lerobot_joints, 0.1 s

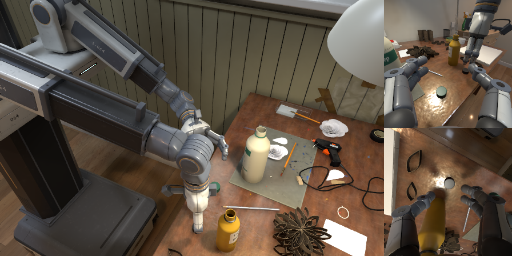R joints -5 78 201 2 -76 -112, 663 -105 74, 3 4 -100, -46 89 2, 49, tips 0 -34 145, 12 33 146, -12 33 146. L joints 7 55 69 108 -53 -38, 623 56 126, 72 -68 -14, -68 -73 1, 78, tips 0 48 145, 12 -47 147, -12 -47 147. Torso joints 686. Camera 830 -484 750, -33 67 -66, 90 44 0
{"right_j1.pos": -5.2, "right_j2.pos": 78.2, "right_j3.pos": 201.3, "right_j4.pos": 2.3, "right_j5.pos": -76.5, "right_j6.pos": -112.4, "right_grip.pos": 39, "right_thumb_x.pos": 0.0, "right_thumb_y.pos": -33.5, "right_thumb_z.pos": 145.2, "right_index_x.pos": 11.5, "right_index_y.pos": 32.6, "right_index_z.pos": 146.2, "right_middle_x.pos": -11.5, "right_middle_y.pos": 32.6, "right_middle_z.pos": 146.2, "left_j1.pos": 7.3, "left_j2.pos": 54.5, "left_j3.pos": 69.5, "left_j4.pos": 108.2, "left_j5.pos": -53.3, "left_j6.pos": -38.3, "left_grip.pos": 62, "left_thumb_x.pos": 0.0, "left_thumb_y.pos": 48.5, "left_thumb_z.pos": 145.2, "left_index_x.pos": 11.5, "left_index_y.pos": -47.0, "left_index_z.pos": 146.8, "left_middle_x.pos": -11.5, "left_middle_y.pos": -47.0, "left_middle_z.pos": 146.8, "t1.pos": 686.2}

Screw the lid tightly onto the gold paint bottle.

{"right_j1.pos": -6.0, "right_j2.pos": 77.7, "right_j3.pos": 209.6, "right_j4.pos": 0.2, "right_j5.pos": -77.5, "right_j6.pos": -119.6, "right_grip.pos": 39, "right_thumb_x.pos": 0.0, "right_thumb_y.pos": -33.9, "right_thumb_z.pos": 145.3, "right_index_x.pos": 11.5, "right_index_y.pos": 33.1, "right_index_z.pos": 146.2, "right_middle_x.pos": -11.5, "right_middle_y.pos": 33.1, "right_middle_z.pos": 146.2, "left_j1.pos": 6.3, "left_j2.pos": 54.3, "left_j3.pos": 68.6, "left_j4.pos": 108.0, "left_j5.pos": -51.9, "left_j6.pos": -38.0, "left_grip.pos": 63, "left_thumb_x.pos": 0.0, "left_thumb_y.pos": 48.6, "left_thumb_z.pos": 145.2, "left_index_x.pos": 11.5, "left_index_y.pos": -47.1, "left_index_z.pos": 146.5, "left_middle_x.pos": -11.5, "left_middle_y.pos": -47.1, "left_middle_z.pos": 146.5, "t1.pos": 686.2}
